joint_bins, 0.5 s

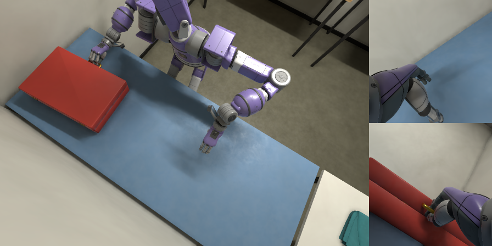R joints 136 143 -140 120 33 25 20, 311 -446 870, 77 -1 -64, 64 1 76, 0, tips 14 48 122, 22 52 125, 4 49 123, -12 49 120. L joints 107 96 -82 130 64 -56 42, 430 351 929, -1 0 -100, -100 1 1, 84, tips 15 3 124, 21 -97 126, 4 -96 125, -13 -97 122. Torso joints 383. Base. Camera 725 295 1899, -32 -9 -94, -47 88 8

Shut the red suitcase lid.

127 129 129 129 130 130 128 0 128 128 128 128 128 128 128 128 128 128 128 128 128 128 128 128 128 128 128 223 128 128 128 128 128 128 128 128 128 128 128 128 128 128 128 128
